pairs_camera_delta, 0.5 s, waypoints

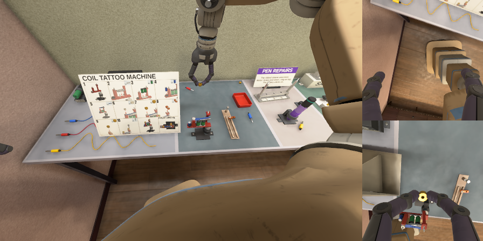R 83 -167 530, -1 59 81, 99 -12 10, 11, tips 0 -13 146, 0 14 146. L -376 70 186, 0 59 81, 92 -31 23, 126, tips 0 75 146, 0 -74 147. Base. Camera 1358, 0 -59 -81

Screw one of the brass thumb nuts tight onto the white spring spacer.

R: position x=-13 y=+13 z=-89 rotation rx=+0.4 ry=-22.5 rz=-31.3 grip=-11 thumb thumb_x=+0 thumb_y=+11 thumb_z=-5 index index_x=+0 index_y=-17 index_z=-7 | L: position x=+0 y=+0 z=+0 | base forward=+0 left=+0 turn_left=+0.0
